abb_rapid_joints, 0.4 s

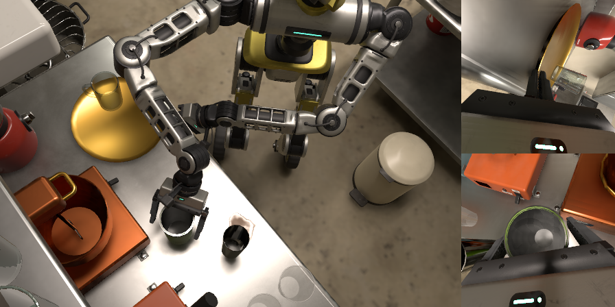R joints 96 48 -102 90 -121 63 67, 614 -282 133, 60 -14 -79, -24 -97 -1, 110. L joints 54 -19 -94 71 -128 28 95, 278 -359 18, 0 -85 -52, 0 -52 85, 4. Torso joints 428. Camera 852 -208 1277, -37 4 -93, -10 99 8
T_ROB_R: MoveAbsJ [96.0,47.6,-102.3,90.3,-120.6,63.0,67.1], vmax, fine, tool0;
T_ROB_R: g_MoveTo 109.8;
T_ROB_L: MoveAbsJ [54.3,-19.2,-94.1,70.6,-128.2,28.3,94.7], vmax, fine, tool0;
T_ROB_L: g_MoveTo 3.8;
Set_torso [428.1];

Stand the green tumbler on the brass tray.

T_ROB_R: MoveAbsJ [96.0,47.5,-102.3,90.4,-120.9,63.6,67.6], vmax, fine, tool0;
T_ROB_R: g_MoveTo 73.2;
T_ROB_L: MoveAbsJ [54.3,-19.3,-94.4,70.2,-127.7,28.5,94.5], vmax, fine, tool0;
T_ROB_L: g_MoveTo 5.2;
